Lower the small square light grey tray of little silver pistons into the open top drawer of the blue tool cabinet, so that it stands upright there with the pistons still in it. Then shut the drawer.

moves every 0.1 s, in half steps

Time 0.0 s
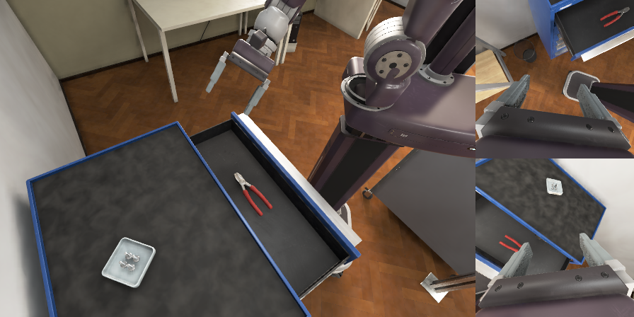C554 R498598362451573451413457524094e561498378 L623612268457590498504504600094e664507311

R502498501 L502498501
R496502489
R486510472500500496500
R474518449501502492500
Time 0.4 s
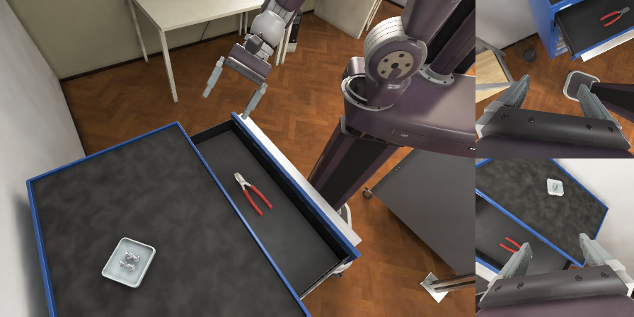C554 R496600358453574451412460524094e560499377 L623612268457590498504504600094e664507311

R460524432501502492486
R456530422500502489500
R454530416499502487485
R454530416499502487500 L502500501
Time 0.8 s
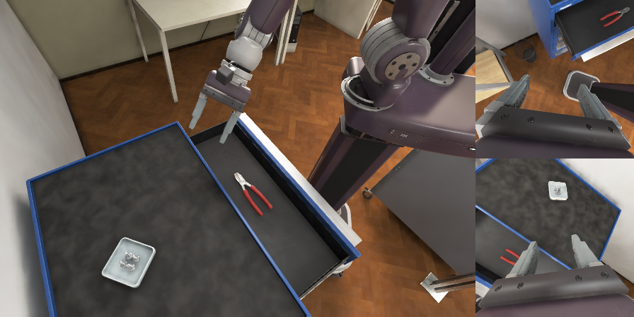C554 R486607340460578452408468525065e549503370 L623612267457590498504504600094e664507311

R454530416501502487485
R455530417501502487500
R455530417499504487485
R455532419499504487500
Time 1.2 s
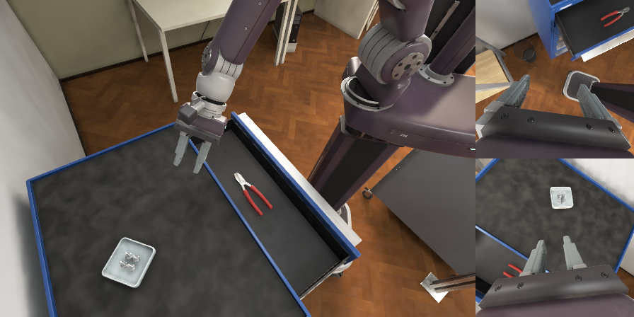C554 R476614322468583454406479526035e536510360 L623612267457590498504504600094e664507311

R455532419499502487486
R455534417499502488500
R455538417499504488493
R456542420499504487500
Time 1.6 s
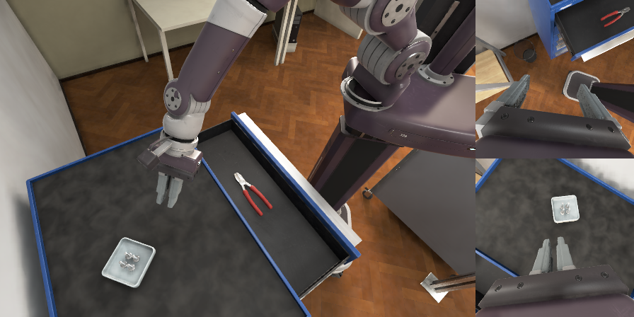C554 R466623305477586455405489528014e525521348 L623612267457590498504504600094e664507311

R458544421499502487500
R463550425499502488500
R467556431500502491500
R475552443499502493500
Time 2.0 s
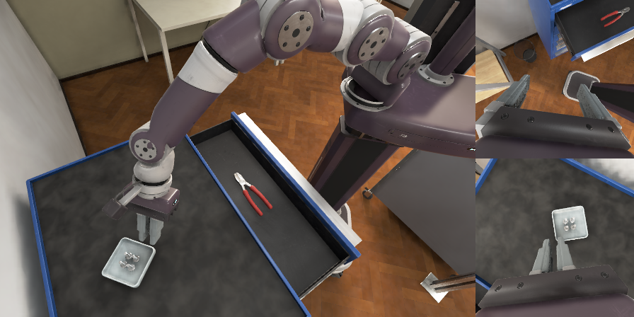C554 R458635289485589456404498529014e517539339 L623612267458591498504504600094e664507311

R485544460498502495500
R494528480
R499510493
hold
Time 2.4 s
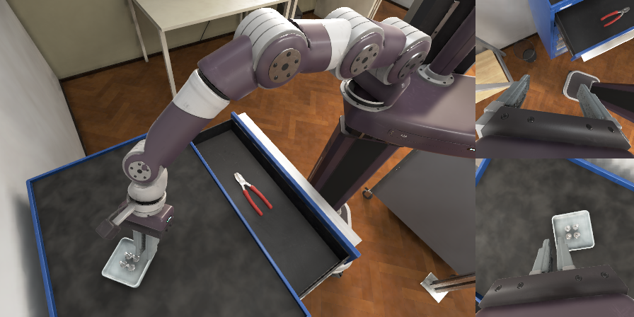C554 R457640285486589455404500529014e515549335 L623612267458591499504504600094e664507311

hold
hold
hold
hold
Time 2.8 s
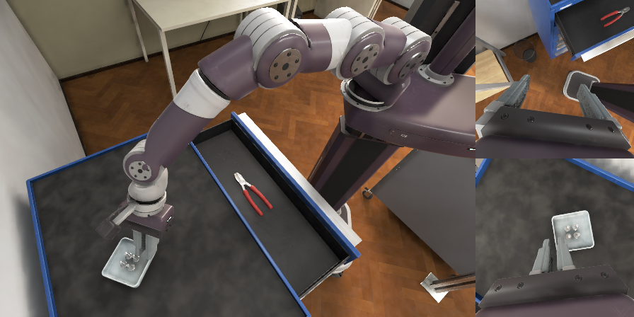C554 R457640285486588455404500530014e515549335 L623612267458591499504504600094e664507311

R503494503
hold
hold
hold
R503500499
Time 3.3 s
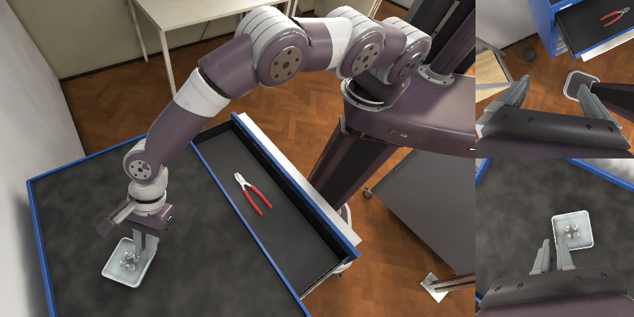C554 R457640285486588455404500530014e515549336 L623612267458591499504504600094e664507311

R500508491
R496520483
R495532476
R495540476
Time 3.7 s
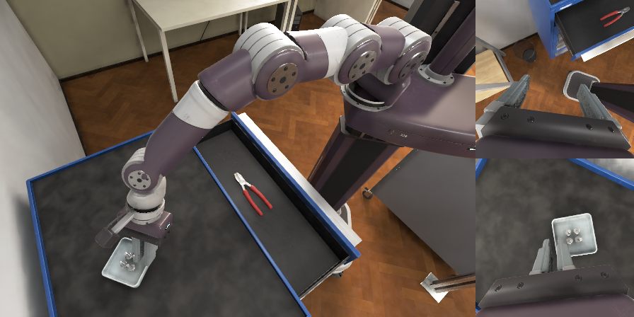C554 R456645282486589456404500529014e515555334 L623612267458591499504504600094e664507311

R497536481
R499524488
R501510494
hold
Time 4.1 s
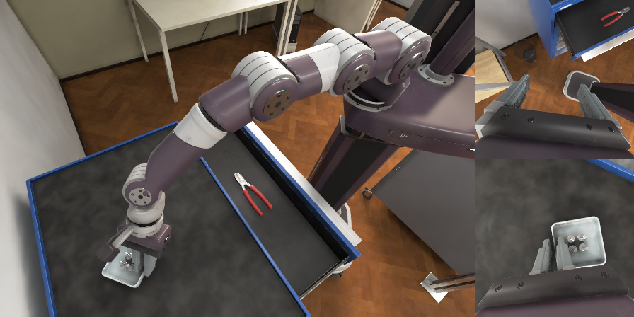C554 R455651278486589456404500529014e515563332 L623612267458591499504504600094e664507311

hold
R503496503500502500486
hold
R504498502500500500500
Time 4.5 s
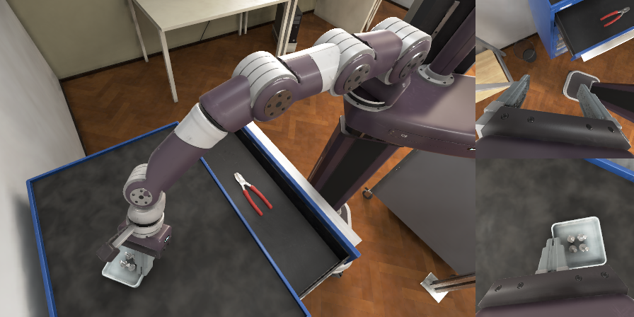C554 R455651278486588456405500530002e515563332 L623612267458591499504504600094e664507311

hold
R504496502
R504488502
R502476501
R501462503
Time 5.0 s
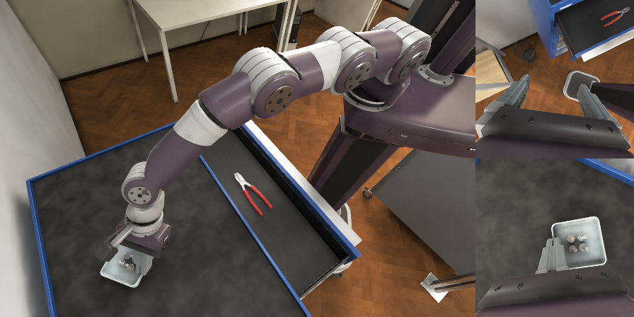C554 R455648278486588456405500530002e515561332 L623612267458591499504504600094e664507311

R503456503
R504458502
R504466502
R504480502
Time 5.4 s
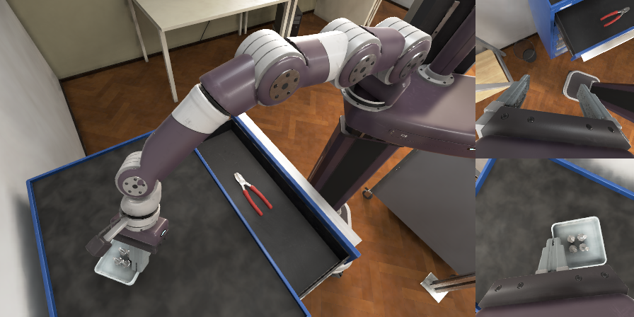C554 R455640278486588456405500530002e516555332 L623612267458591499504504600094e664507311

hold
hold
R512496518500502500500
R523496538500506500500
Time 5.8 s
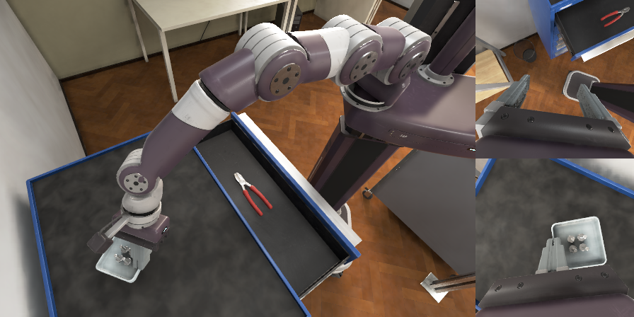C554 R456640281485588456405500531002e516553333 L623612267458591499504504600094e664507311

R534494561500510500500
R548496580500514500500
R555496594500518500500
R561498601503520499500
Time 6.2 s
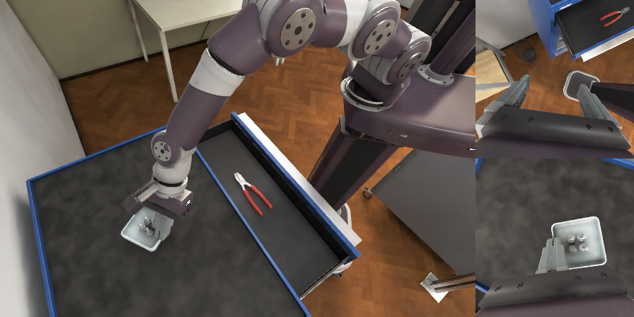C554 R465640297480588457409500542002e518538339 L623612267458591499504503600094e664507311

R563498606503522497500
R563500606503524497500
R564500604501524498500
R564500602501524498500e530472550
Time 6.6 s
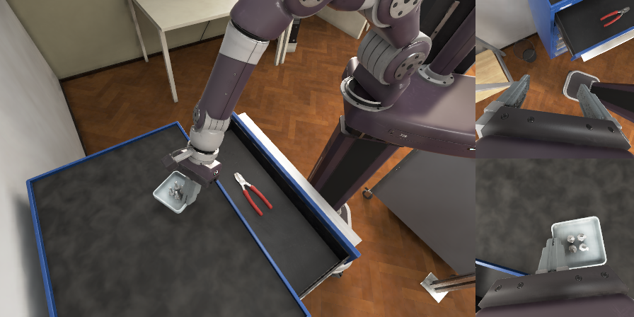C554 R477640319473588461418500557002e524529350 L623612267458591499504503600094e664507311

R564498602501524498500e536478553 L504498502e500498500
R562500603501524498500
R560500603501522498500
R560500603503522499500
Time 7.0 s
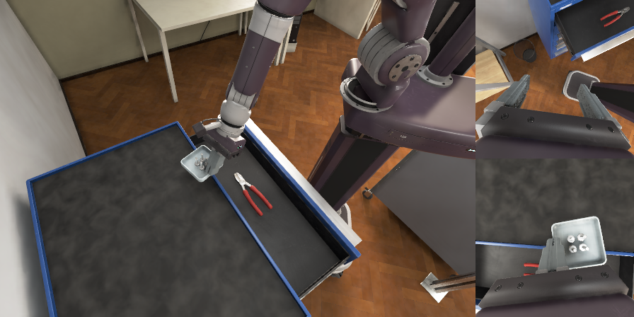C554 R490640341467588466429500571002e533525362 L623612267458591499504504600094e664507311

R558506602503524499500
R554514600500522500500
R546526594500520500500
R537538586501518498500
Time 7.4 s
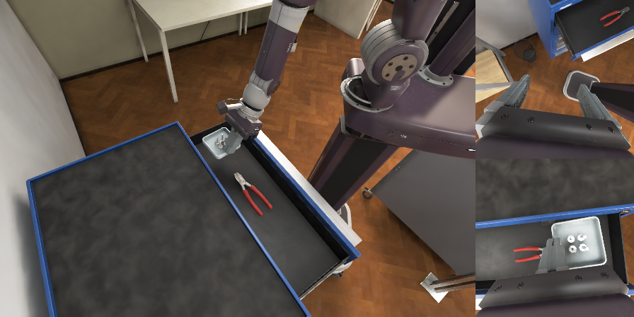C554 R501644361463588472441501581002e540526374 L623612268457591499504504600094e664507311

R518552563503514499500
R497562536502508501500
R478574506
R461584485
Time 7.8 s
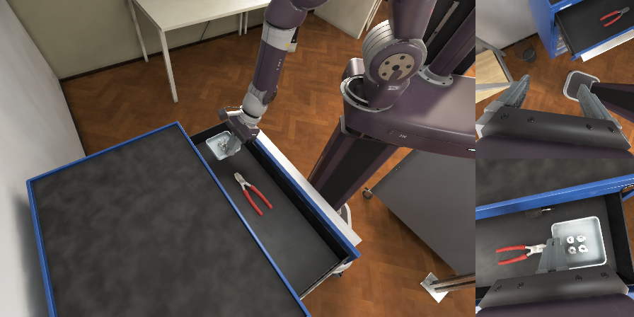C554 R499659367462589474445501583002e536538380 L623612268457590498504504600094e664507311

R455586474
R456578472
R465560476
R475542482
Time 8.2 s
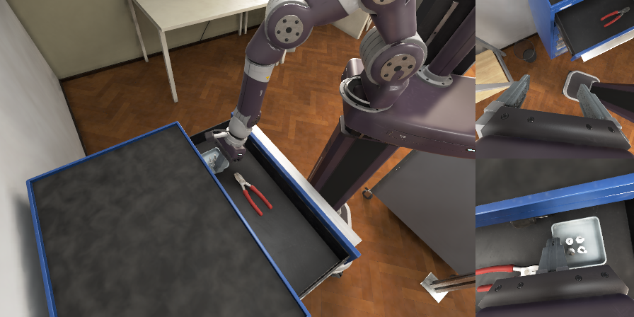C554 R490675362462589474445501583002e529555375 L623612267458591498504504600094e664507311

R483524488
R490514493
hold
hold
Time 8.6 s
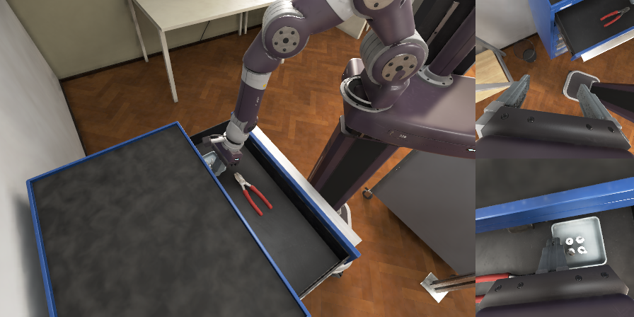C554 R488678360461588474445500583002e528560374 L623612267457591498504504600094e664507311

hold
R502500501500500500512
hold
hold
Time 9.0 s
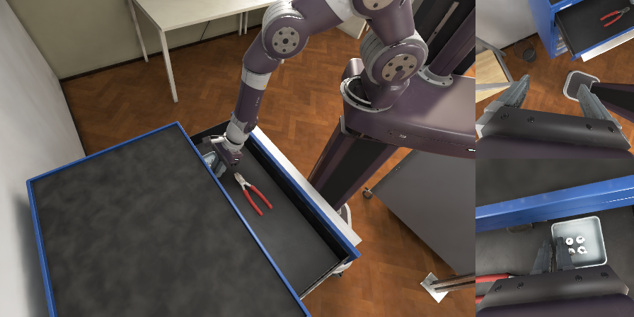C554 R488678360461588474445500583014e528560374 L623612267458591499504504600094e664507311

hold
R504496502
R512480507
R522460514
R534438522500496500500e514438519 Le500498500
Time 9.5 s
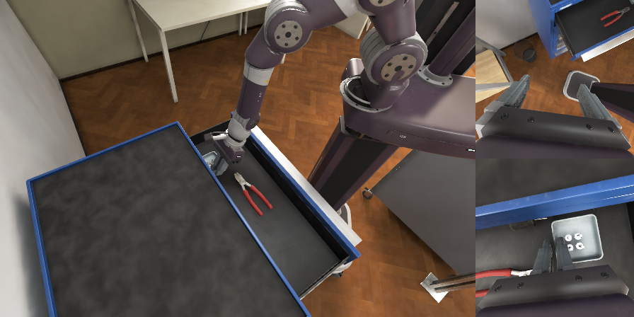C554 R490674362461588474445500584014e529556375 L623612267458591499504504600094e664507311

R545424526501488498500
R558422527502482496500
R570430524503476497500
R582444516503472497500
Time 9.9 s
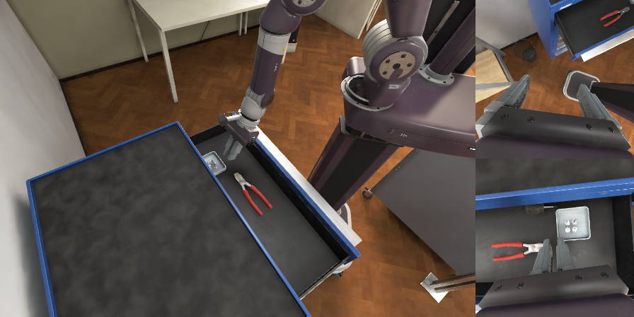C554 R502658367465589472436499577014e535539381 L623612268458591499504504600094e664507311

R595460507502472496500
R605478500502470496500
R609492495504468495500
R610498493504468495500
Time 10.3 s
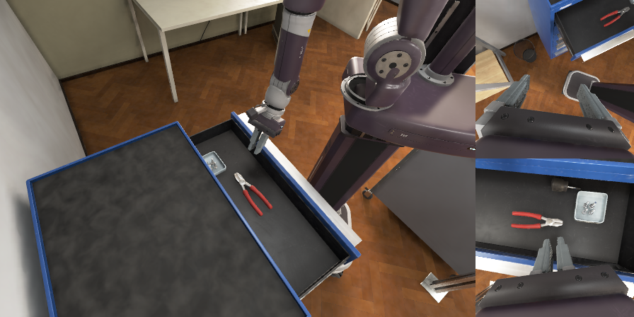C554 R523653368473591468421498561014e545532385 L623612268458591499504504600094e664507311

R611498492502468495500
R611498490502468496500e530496522
R611500492503470497500e519502530 Le499500497
R608506493503472497500e522510536
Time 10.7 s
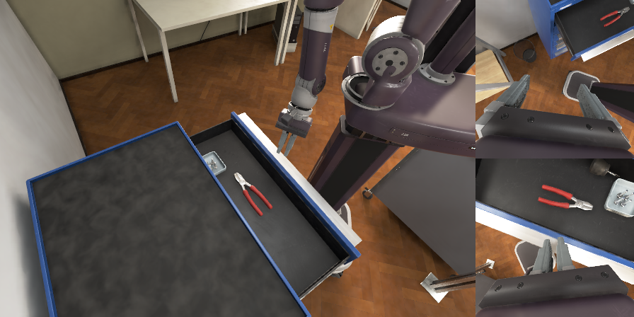C554 R546653366482592465409498542014e552531389 L623612267457590499504504600094e664507310

R602514490502474495500e527520538
R579530489502476495500e513540534
R553548488502480496500
R526554492502486496500e484562511 Le501500503
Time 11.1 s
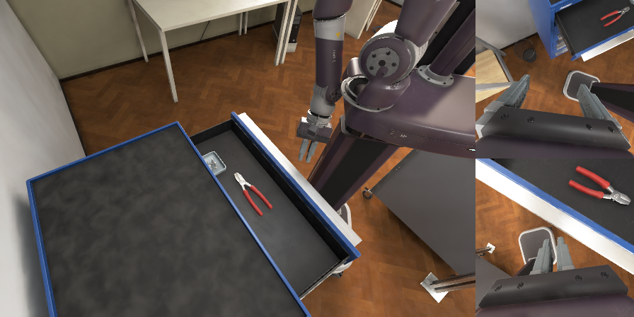C554 R561658365489593464404499528014e556539396 L624612268457590498504504600094e664508311

R507548494503492499500
R501528498503496499500
R500508500
hold
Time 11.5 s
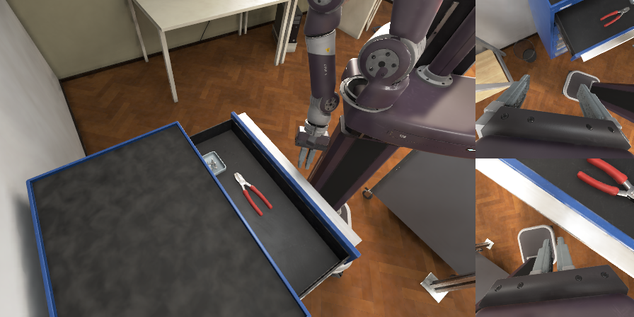C554 R563667364492593465403500522014e553547396 L623612268458591498504504600094e664507311

hold
hold
hold
hold
R502500501
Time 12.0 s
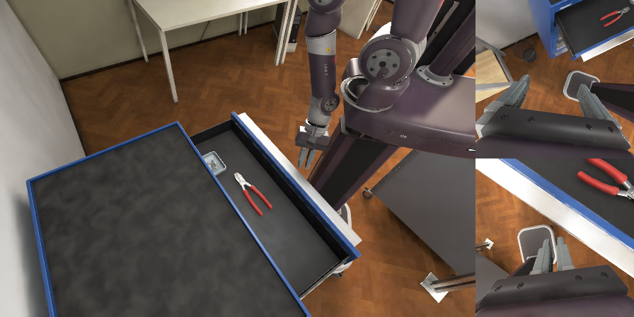C554 R563666364492593465403500522014e553547396 L623612268457590498504504600094e664507311

hold
hold
hold
R486500492e468504488
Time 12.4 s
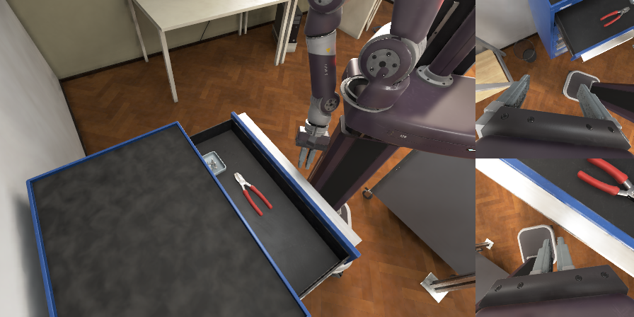C554 R563667364492593465403500523014e553547396 L623612268457590498504504600094e664507311

R473500482e444506469
R464500478e438504453
R457500474e445500441
R442500464
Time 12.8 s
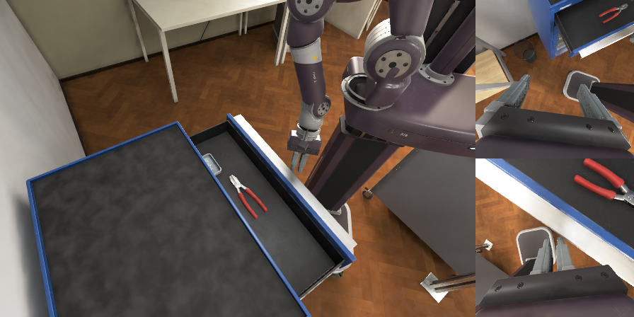C554 R554667358493593465403501522013e540547387 L623612268457590498504504600094e664507311

R430500456
R418498449
R411498444499500502500
R407498442
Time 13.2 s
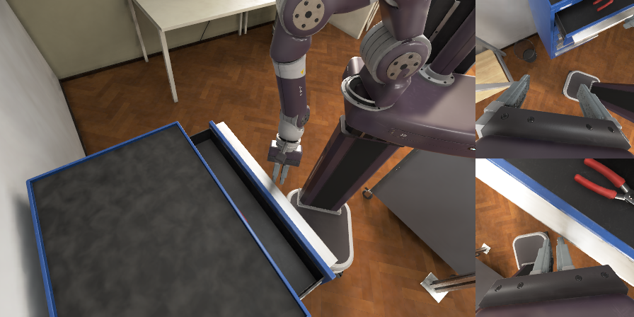C554 R537667347493593465402501522013e532545368 L623612267457590498504504600094e664507311

R409498443
R418496449
R428496455
R446496468
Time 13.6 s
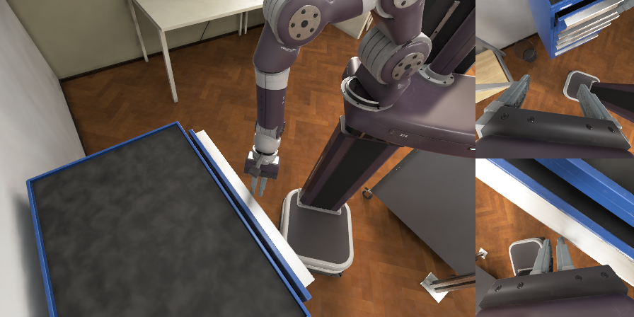C554 R521667336493593465402501522014e527544357 L623612267458591498504504600094e664507311

R460498476501500503500
R472498484
R481496488
R504496502
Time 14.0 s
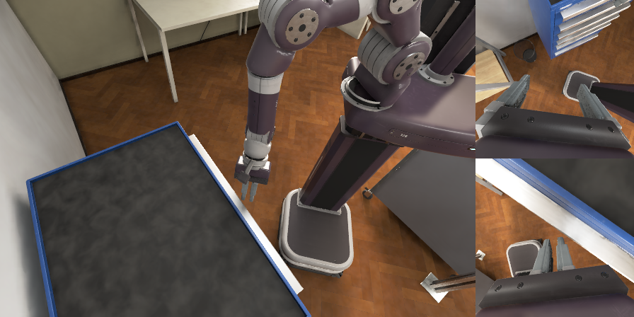C554 R515667332492594465402500522014e525544354 L623612267458591499504504600094e664507311

R527494518497500501528
R553482534
R568468545500500500540
R568448543500500500537
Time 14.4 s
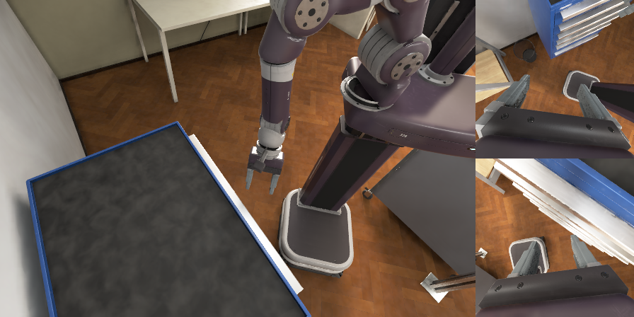C554 R526662340492593465402500522076e529541359 L623612267458591499504504600094e664507311

R558432536500500500532
R544434528
R531448520
R518472510
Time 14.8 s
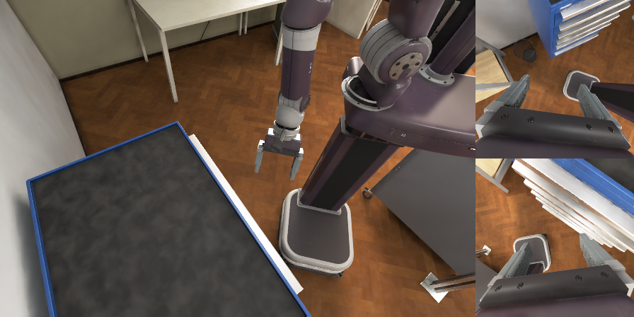C554 R534649345491593465402499522094e537528365 L623612267458591499504504600094e664507311

R505490502
hold
hold
hold
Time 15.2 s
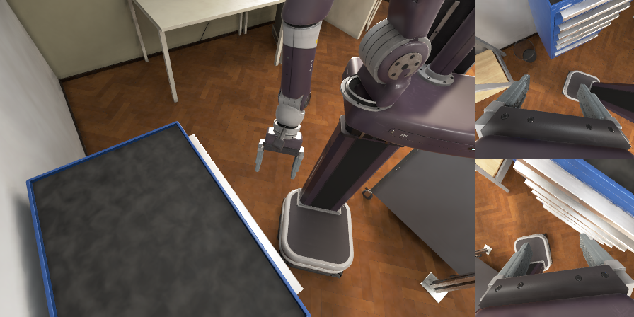C554 R534649345492593465402500522094e537527365 L623612267458591499504504600094e664507311

hold
hold
hold
hold
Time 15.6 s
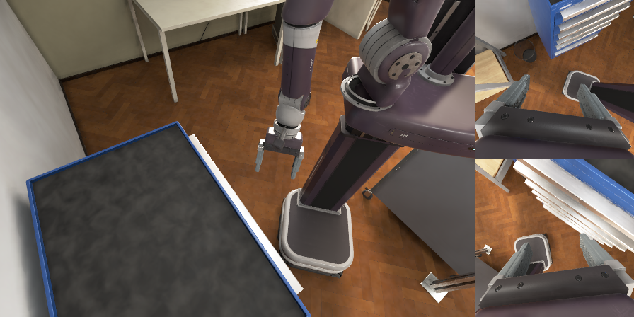C554 R534649345492593465402500522094e537527365 L623612267458591499504504600094e664507311

hold
hold
hold
hold
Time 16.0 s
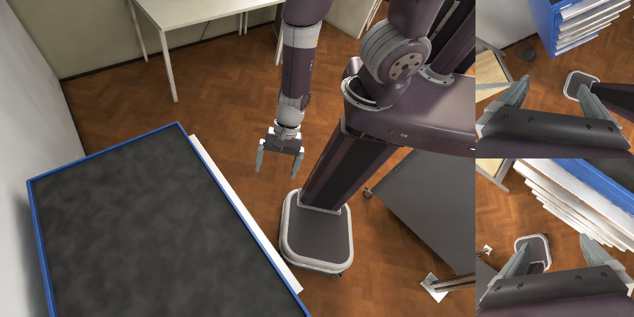C554 R534649345492593465402500522094e537527365 L623612267458591499504504600094e664507311

done
